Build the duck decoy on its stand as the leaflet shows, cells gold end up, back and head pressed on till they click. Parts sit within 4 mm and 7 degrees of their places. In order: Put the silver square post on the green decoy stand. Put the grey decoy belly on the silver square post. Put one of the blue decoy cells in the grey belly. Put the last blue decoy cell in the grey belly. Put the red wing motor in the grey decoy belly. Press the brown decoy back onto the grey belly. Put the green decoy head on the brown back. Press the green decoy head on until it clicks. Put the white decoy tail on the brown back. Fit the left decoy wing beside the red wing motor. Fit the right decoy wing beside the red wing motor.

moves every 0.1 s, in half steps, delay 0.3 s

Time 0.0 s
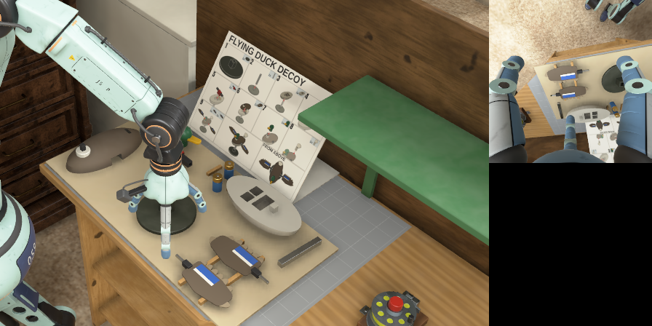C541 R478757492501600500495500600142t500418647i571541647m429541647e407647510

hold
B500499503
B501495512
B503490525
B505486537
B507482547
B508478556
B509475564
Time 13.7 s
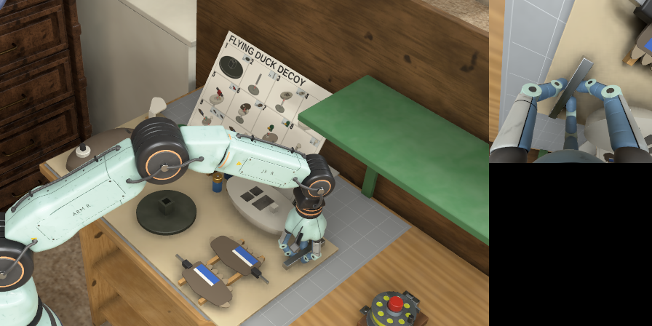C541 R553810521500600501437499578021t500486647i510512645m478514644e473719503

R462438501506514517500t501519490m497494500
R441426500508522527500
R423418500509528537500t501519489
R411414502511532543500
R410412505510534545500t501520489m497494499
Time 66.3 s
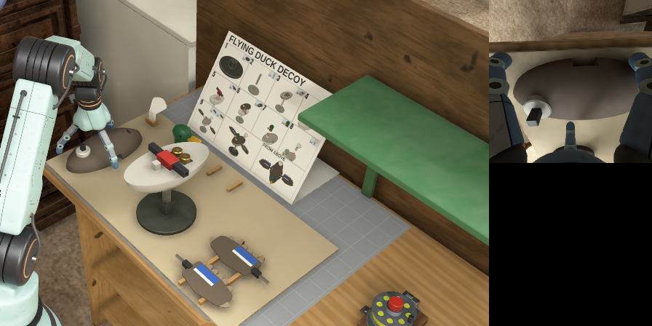C541 R419811609501600501598499520142t500406639i581547639m419547639e414698538

Rt500504502i496498503m505497503
Ri495497503m505497503
Ri495497503m504498503
Rt500502501i495497503m504498502
Rt500502501i500501500m504498502
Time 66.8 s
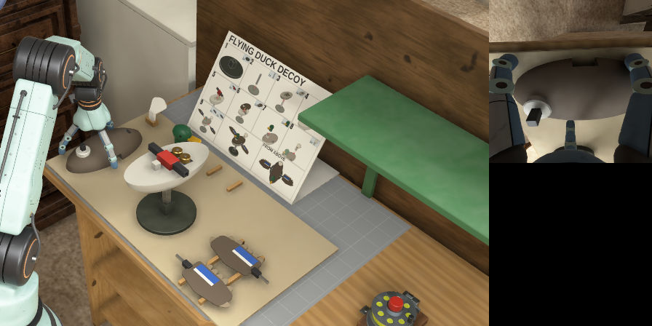C541 R419811609501600501598499520142t500413644i577544643m424544643e414698538

Rt500503502i501501500m504497502
Rt500503502m504498501
Rt500504501m505497500
Rt500504501i499500500m504498500
Rt500503500m504498500
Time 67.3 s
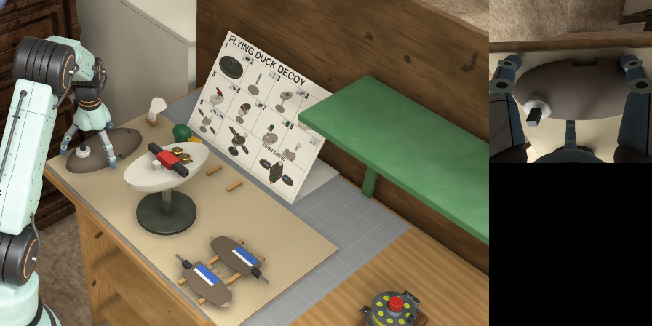C541 R419811609501600502598499520142t500417646i575543644m430540647e414698538

Rt500504500m504498500
Rm504498500
Rt500503500m499500500
Rt500503500
hold
Rt500502500
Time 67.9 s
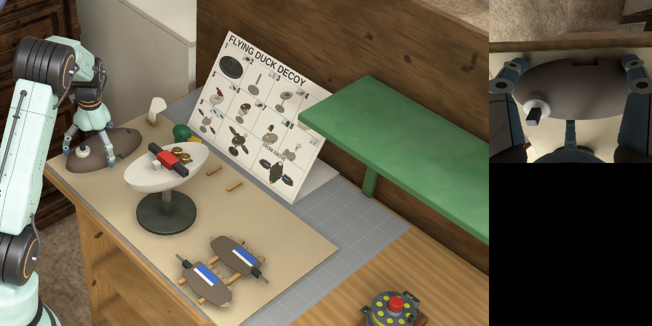C541 R419811609501600501598499520142t500424647i576543644m436537646e414698538

hold
Rt500501500
Rt500499500i499499501m501500500
Rt500501501i492495504m508496502
Rt500501499i495497502m504498500
Ri499500501m500501500
Rm499501500
Rt500501500i500501500
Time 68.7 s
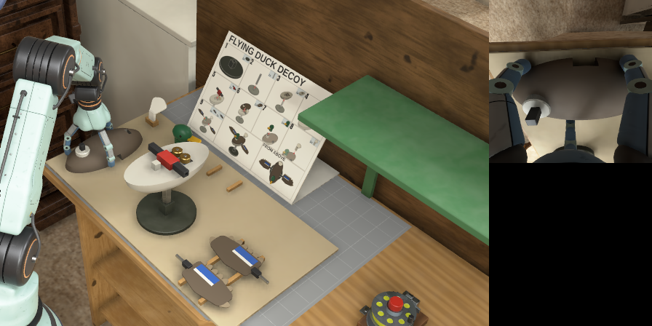C541 R419810609501600502598499520136t500428647i573541646m436536647e414698538

hold
Rt500502501
Rt500501501i492495503m506497501
Rt500509502i482490506m516491503
Rt500516502i473485507m525485503
Rt500518502i474487506m527485503
Ri478491505m528484503
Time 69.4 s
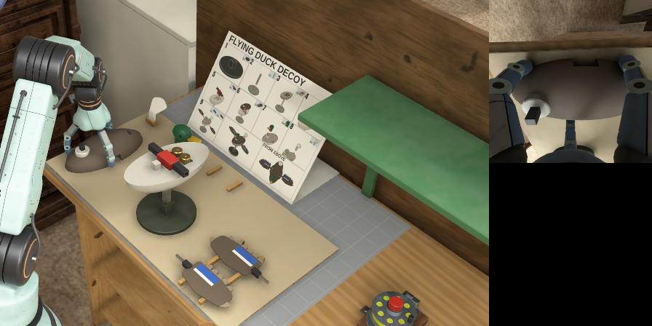C541 R419811609501600502598499520134t500430647i571540647m436537647e414698538

Ri480495504m528483502
Rm528482503
Ri480496504m528481503
Ri480497504
R501496497i480497503m528480502
R502484495498500501500
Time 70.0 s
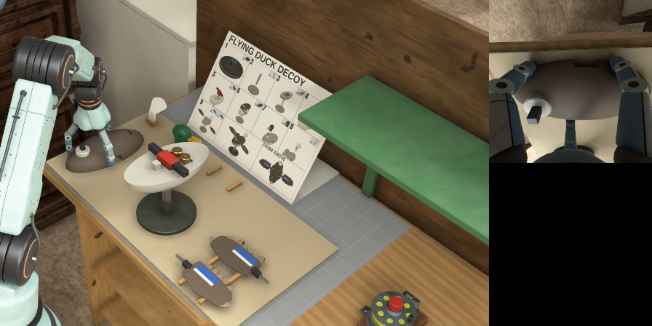C541 R419810609501600502598499520126t500434648i565534649m436537647e414697537

R512460487
R523438475498500501500t499514501i484500503
R533420462t499514501i488502502m529478502
R541410455496500499500t499513500
R544408452t500510498i486487498m515494498
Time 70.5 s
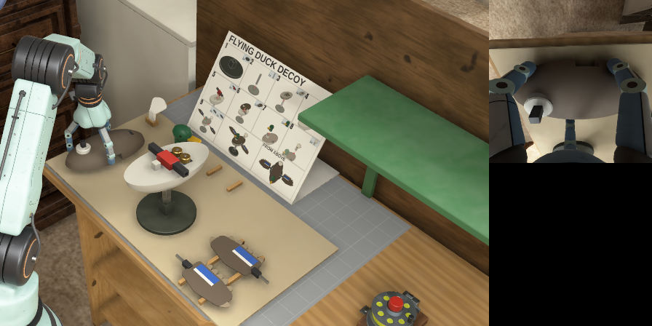C541 R420804607500600502598499520119t500435649i559533651m437535647e415693532

R546406451496500501500t500514496i481483494m513498495
R540420458496498501500t500491498i517505494m511498498
R520458480t500492499i515507496m506498499
R505492496t500504500i504502498m503498501
Rt500505500i501500498m504498500
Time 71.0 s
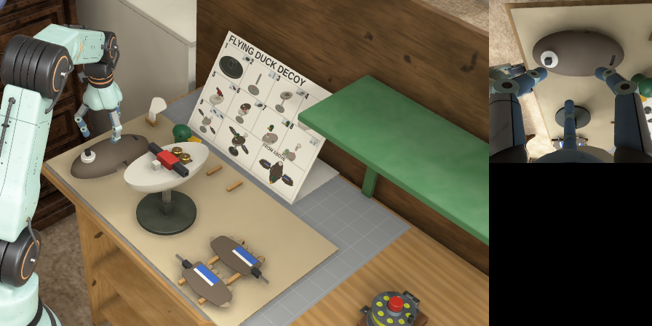C541 R432779594500600500598500520063t500456647i536522649m470517646e416684515

Rt500505500i498499499m504498500
Rt500505500i497498500m504497500
R500500500t500505500m504498500
Rt500505500i496498500m504498500
Rt500505500i496498500m504498500
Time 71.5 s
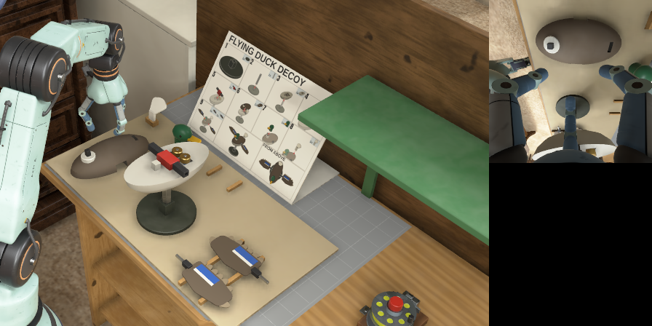C541 R433777593500600499598500521070t500454647i549528647m477513646e416683514

Rt500505500i496498500m504498500
Rt500505500i496497500m504497500
Rt500505500i496497500m504497500
Rt500505500i496497500m504497500
Rt500505500i496498500m505498500
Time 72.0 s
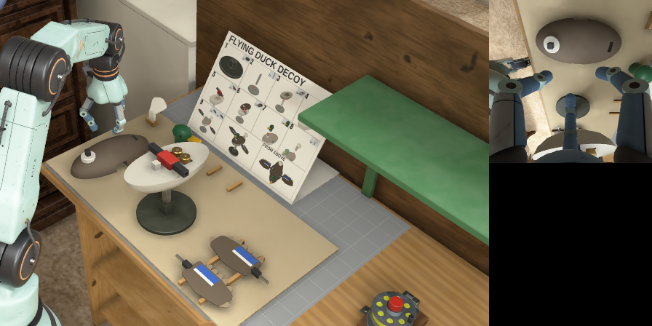C541 R433777593500600499598500521055t500462647i543525647m483510647e416683514

Rt500505500i495498500m505498500
Rt500505500i495498500m505498500
Rt500505500i495497500m505497500
Rt500505500i495497500m505497500
Rt500505500i495497500m505497500
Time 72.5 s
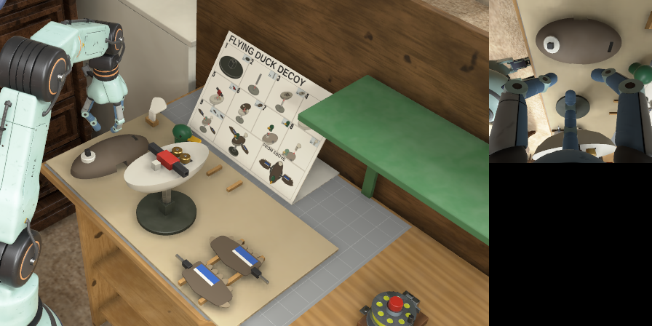C541 R433777593500600499598500521041t500470647i537521647m489507647e416683514

Rt500505500i495497500
Rt500505500i495497500
Rt500505500i495497500
Rt500505500i495497500
Rt500505500i495497500
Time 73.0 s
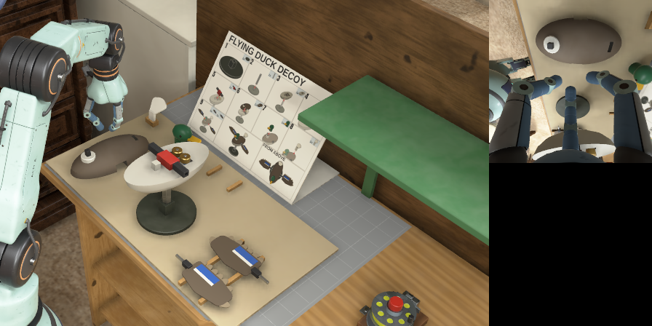C541 R433777593500600499598500521025t500478647i529517647m495503647e416683514

Rt500505500i495497500
Rt500505500i495497500
Rt500505500i495497500
Rt500505500i495497500
Rt500505500i495497500
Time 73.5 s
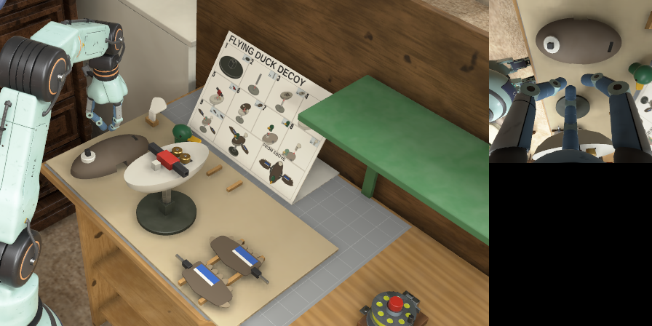C541 R433777593500600499598500521014t500486647i522513647m496503647e416683514

Rt500506500i495497500
Rt500496499i497498499m490505499
R499504503t500480499i509505499m480510499
R495508504t500469499i520512499m471515499
R492514507500502500500t500463500i529517500m467518500
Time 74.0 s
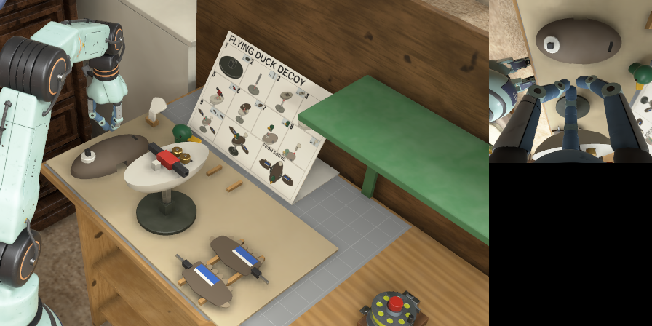C541 R433777593500600499598500521005t500492648i515509647m495504647e416683514

R490520512t500463499i533519500m466520500
R486526516502504499500t500463500i534519500m465520500
R486528514t500463496i534519496m466520496
R484528514502502499500t500471493i529516491m471516491
R485526516502504499500t500481493i518510492
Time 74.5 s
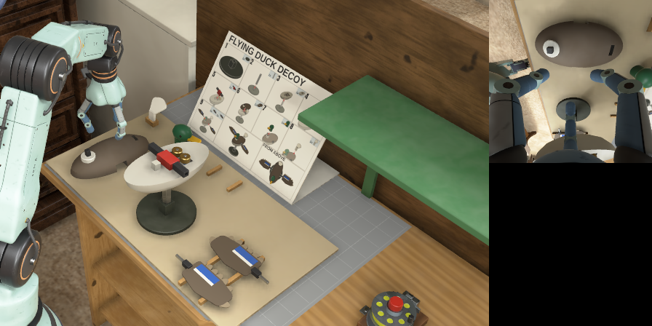C541 R431780595500600499598500520094t500443647i547528647m453527648e416685517

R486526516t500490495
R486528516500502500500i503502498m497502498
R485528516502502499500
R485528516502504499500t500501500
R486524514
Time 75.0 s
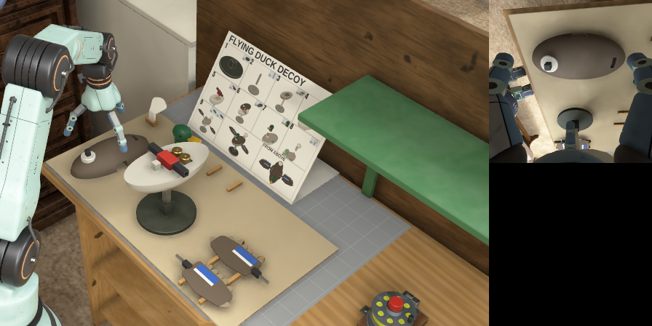C541 R427788599500600500599500517142t500406640i581546640m419546639e415688523

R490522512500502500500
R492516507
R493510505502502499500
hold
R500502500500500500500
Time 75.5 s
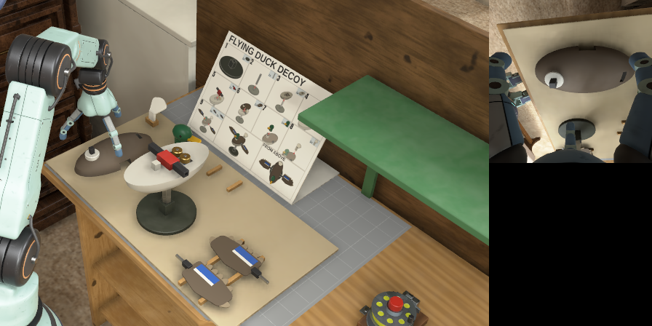C541 R424795603501600500599499514142t500406639i581547639m419547639e415690528

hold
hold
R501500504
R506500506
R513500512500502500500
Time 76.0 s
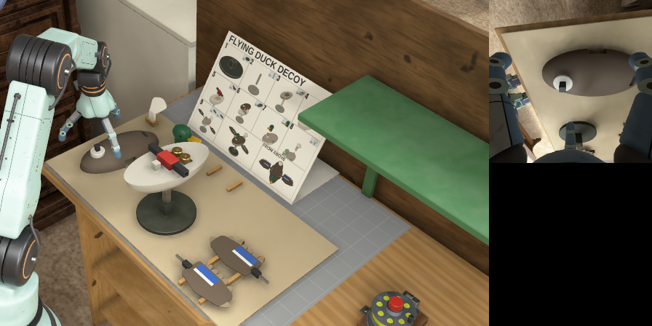C541 R423796603501600500599499514142t500406639i581547639m419547639e415690528

R516500515501504502500
R519500518503504501500
R519500517502504499500
R513500512
R507500508500502500500
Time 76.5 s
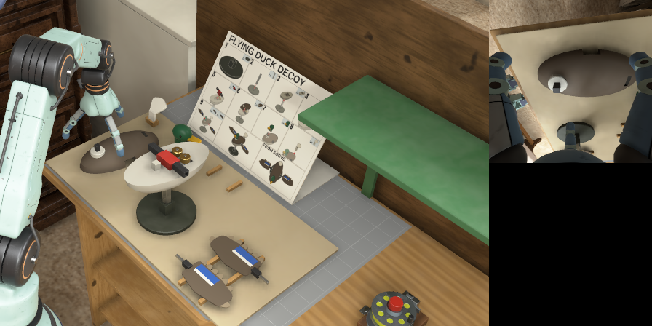C541 R426796606500600501599500512142t500406639i581547639m419547639e416692530

hold
R503500501
hold
R500500500
R500502500
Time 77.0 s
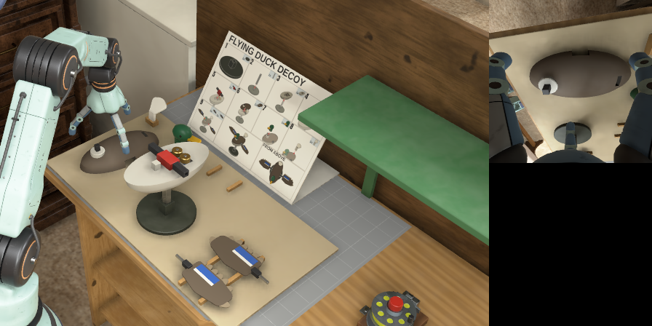C541 R429796609501600501600499510142t500406639i581547639m419547639e417693532

R500510500
R500520500
R499534498
R499546498
R500550500
R500546500
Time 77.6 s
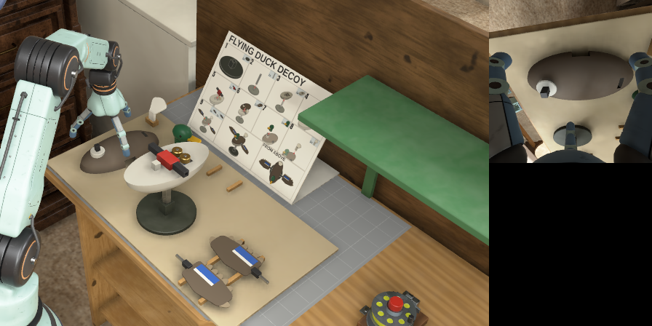C541 R429800609501600501600499510142t500406639i581547639m419547639e417695533

R500532500
R500518500
R500508500
hold
R500500500
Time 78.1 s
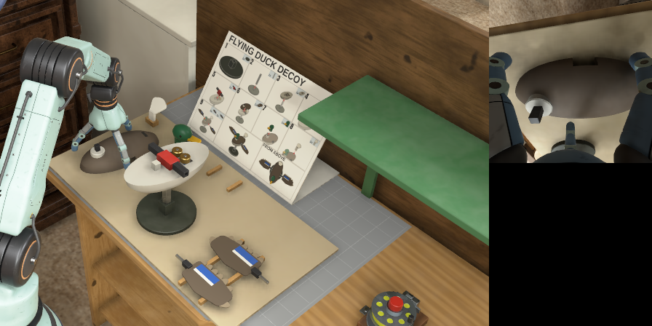C541 R429810609501600501600499510142t500406639i581547639m419547639e418698537

Rt500505504i496498503m503498503
hold
Rt500505503m504498503
Rt500505503i496498503m505497504
Rt500504502m505497503
Rt500503502i496498503m505497503
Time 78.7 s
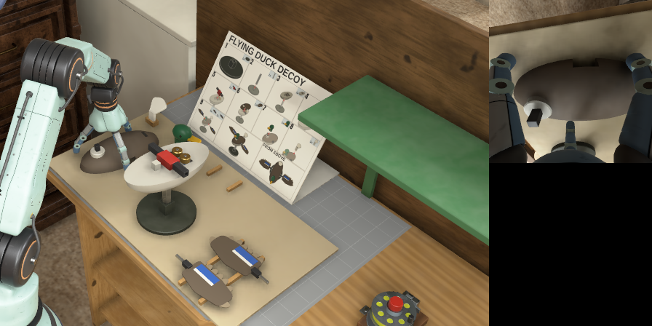C541 R429811609501600501600499510142t500411643i578545642m422545642e418698537

Rt500503502i496498503m505497503
Rt500503501i495497503m504498502
Rt500504501i494497502m504498501
Rt500504500i499499500m505497500
Rt500503500m504498500
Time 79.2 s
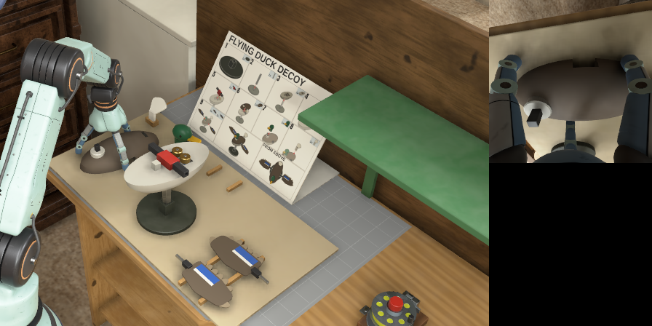C541 R429811609501600501600499510142t500417646i573542645m429541646e418698537

Rt500502500i501501500m504498500
Rt500505500m499500500
Ri501501499m499501500
Rt500504500
Rt500503500
Ri501501499
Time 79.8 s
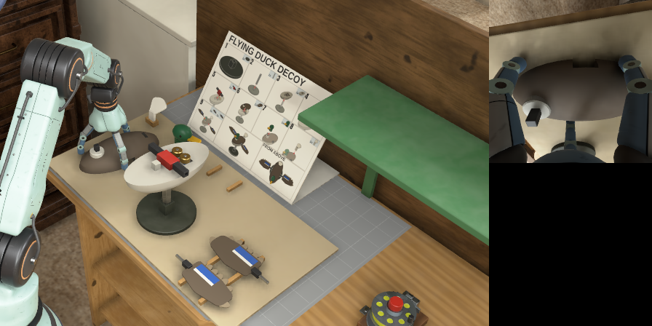C541 R429811609501600501600499510142t500424647i573542646m433539646e418698537

Rt500502500i502501499
hold
Rt500501500i502501499
Rt500499500
Rt500501501i495497502m507496502
Rt500501500i497498502m505497500
Rt500501500m501499500
Ri497499502m498501500
Ri502502499
hold
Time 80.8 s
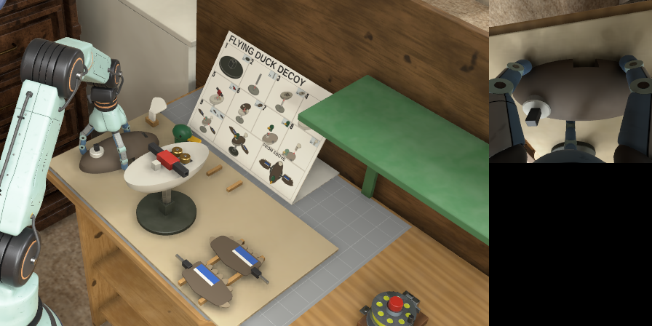C541 R429811609501600501600499510137t500429647i573542645m436537647e418698537

Rt500501500
Rt500500501i494496503m506497502
Rt500508502i483490506m516491504
Rt500500499i496497502m503498500
Rt500499500i497500501m503498500
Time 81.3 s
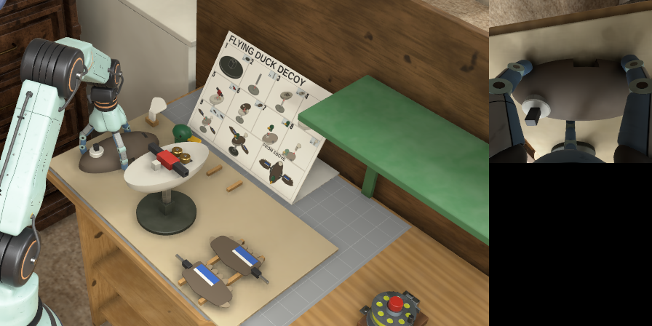C541 R429811609501600501600499510138t500430647i574543645m434538647e418698537

Rt500507502i489496504m514492503
Rt500515503i478490506m524486504
Rt500517502i476488506m527485503
Rt500516501i477490505
Ri479493504m527484503
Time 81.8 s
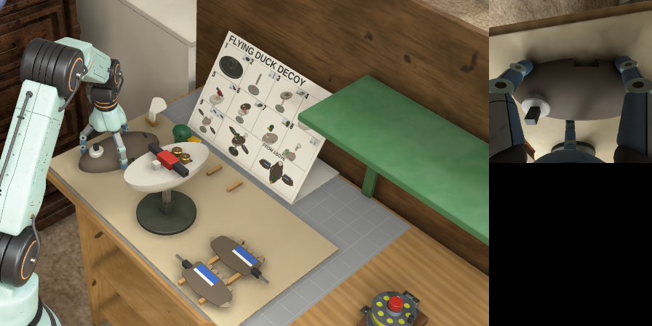C541 R429810609501600502600499510130t500432648i568538648m436536648e418698537

Ri480495504m527483503
Rm527482503
R501500497i480496504m527481503
R501490497
R507468489
R517438477496498501500i481498503m528480503
R531412461t499514501i485501502
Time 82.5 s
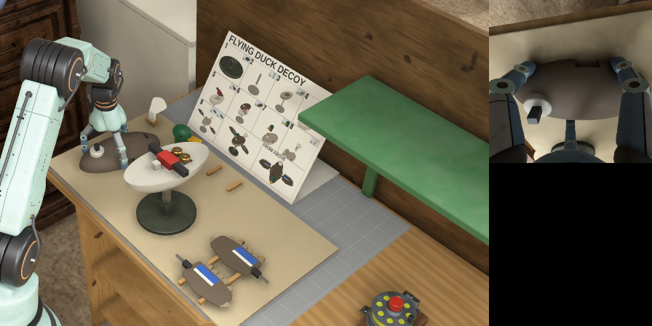C541 R429809608501600502600499510126t500434649i565535649m436537648e418698536

R539392450496496501500t499512501i489502501m526480502
R544382439496494501500t500511499i487489500m518491498
R546382439496494501500t500513496i482483494m515495493
R546388439496496499500t500489497i517505494m501503498
R529432462496498499500t500493499i516508496m508497499
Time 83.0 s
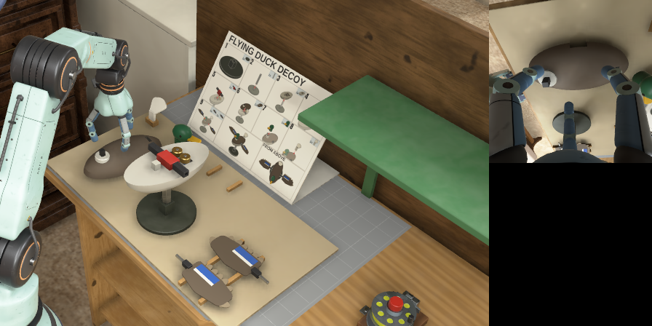C541 R437785597500600500599500513083t500448649i546532652m463518650e418687520

R510478488t500504499i505503497m504498500
Rt500504499i501501498
Rt500505500i498499499m505497500
Rt500505500i496498500m504497500
R500500500t500505500i496497500m504497500
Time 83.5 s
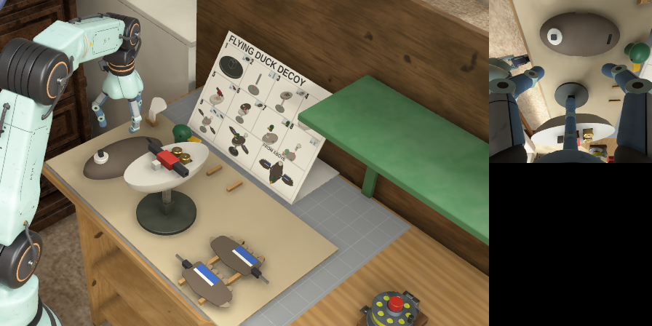C541 R443770588499600498599501515075t500452646i549529647m473516647e417682511

R500500500t500505500i496497500m505497500
Rt500505500i496497500m505498500
Rt500505500i496498500m505497500
Rt500505500i496498500m505497500
Rt500505500i496498500m505497500
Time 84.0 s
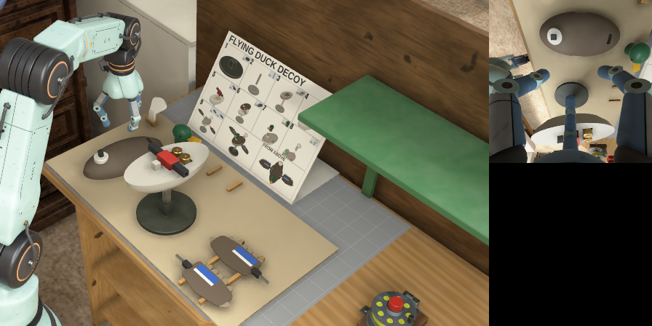C541 R443770588500600497599501515063t500457647i546526647m480512647e417682511

Rt500505500i496498500m505497500
Rt500505500i496498500m505497500
Rt500505500i496497500m505497500
Rt500505500i496497500m505497500
Rt500505500i496497500m505497500
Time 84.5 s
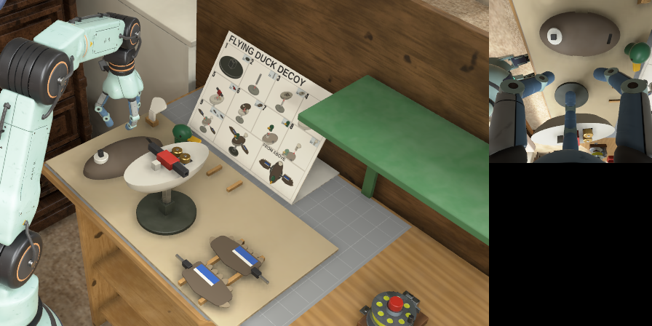C541 R443770588500600497599501515048t500465647i540523647m487508647e417682511

Rt500505500i495498500m505497499
Rt500505500i495498500m505497499
Rt500505500i495498500
Rt500505500i495497500
Rt500505500i495497500
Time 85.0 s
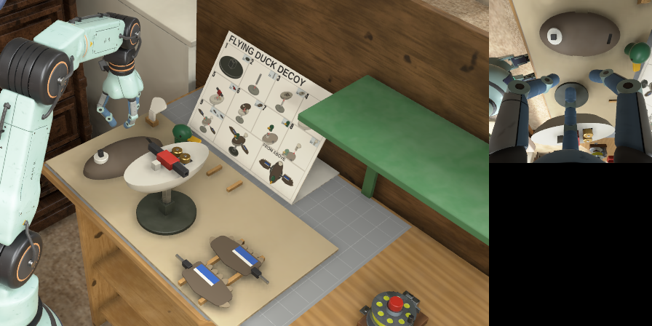C541 R443770588500600497599501515032t500473647i534520647m494503647e417682511

Rt500505500i495497500
Rt500505500i495497500
Rt500505500i495497500
Rt500505500i495497500
Rt500505500i495497500
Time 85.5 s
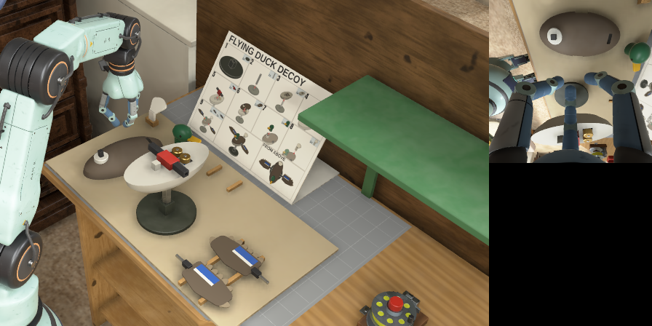C541 R443770588500600497599501515020t500481647i527516647m496502646e417682511

Rt500505500i495497500
Rt500505500i495497500
Rt500505500i495497500
Rt500505500i495497500
Rt500506499i495497499
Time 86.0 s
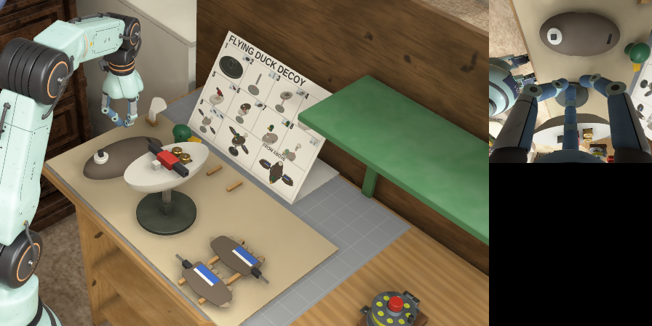C541 R443770588500600497599501515009t500489647i519511647m496503646e417682511

Rt500495500i498498500m490505500
R496506501500496500500t500486499i505502500m485507500
R489514504500492500500
R479526506502484499500
R472536506502478499500
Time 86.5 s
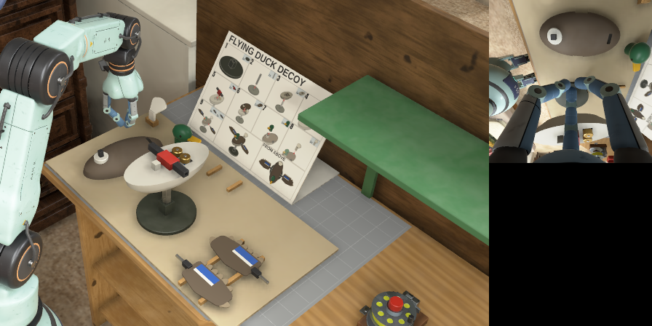C541 R443770588500600497599501516013t500486647i515508647m489507646e417682511

R467542508502474499500
R462546512502472499500
R462548512503470501500
R462548512503470501500
R465544508502474499500
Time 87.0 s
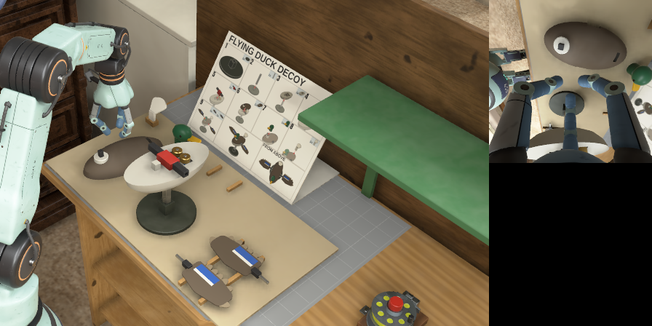C541 R435780591501600499593500536028t500478646i520511647m481511647e416683514

R469538507502476499500
R477528506503482501500
R487518505501488502500
R494508502
hold
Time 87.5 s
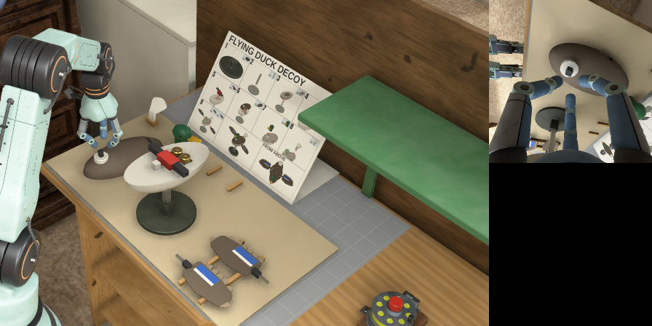C541 R426791593501600501582499557028t500478646i520511647m481511647e415685518

hold
hold
R499508498502500499500
R499520498
R500530500
R501536502
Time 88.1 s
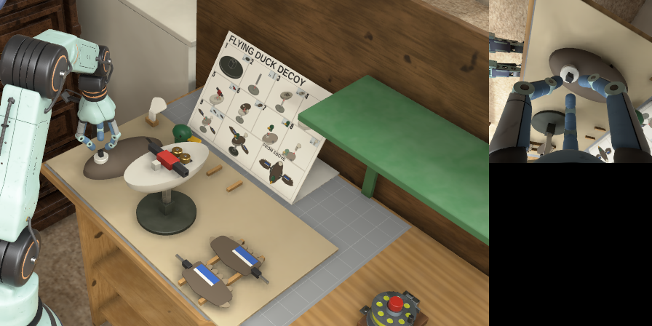C541 R425793593501600501581499559028t500478646i520511647m481511647e415686519

R500530500
R502518499
hold
R500502500
Rt500505500i495498500m505497500
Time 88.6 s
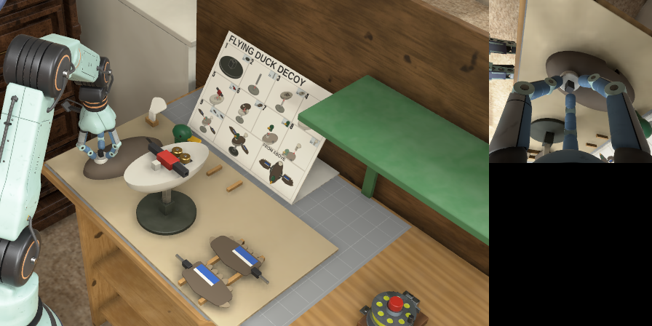C541 R426800594501600501581499559028t500478646i520511647m481511647e416688523

hold
Rt500505500i495497500m505497500
Rt500505500i494497499m506497499
Rt500506497i491495495m509495495
Rt500518490i476486484m524486484
